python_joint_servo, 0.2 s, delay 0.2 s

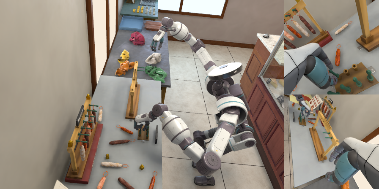R joints -23 107 95 92 115 -89 -19, 657 -454 345, 0 0 -100, 70 72 0, 37, tips 22 29 153, 30 87 155, 6 86 154. L joints 115 66 -65 117 64 -81 49, 738 308 85, 0 0 -100, -100 0 0, 13, tips 22 -35 153, 23 -82 155, 9 -55 93. Torso joints 275. Base. Camera 758 1468 1332, 0 -78 -62, -100 -6 8
right.servo_j([-0.395, 1.861, 1.659, 1.608, 2.015, -1.561, -0.330])
right.gripper.move(0.037)
right.move_thumb(0.022, 0.029, 0.153)
right.move_index(0.030, 0.087, 0.155)
right.move_middle(0.006, 0.086, 0.154)
left.servo_j([2.004, 1.151, -1.135, 2.043, 1.124, -1.406, 0.853])
left.gripper.move(0.013)
left.move_thumb(0.022, -0.035, 0.153)
left.move_index(0.023, -0.082, 0.155)
left.move_middle(0.009, -0.055, 0.093)
torso.move(0.275)
base.move(0.000, 0.000, 0.000)

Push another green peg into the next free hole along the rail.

left.servo_j([1.984, 1.164, -1.171, 2.055, 1.091, -1.361, 0.876])
left.move_thumb(0.022, -0.034, 0.154)
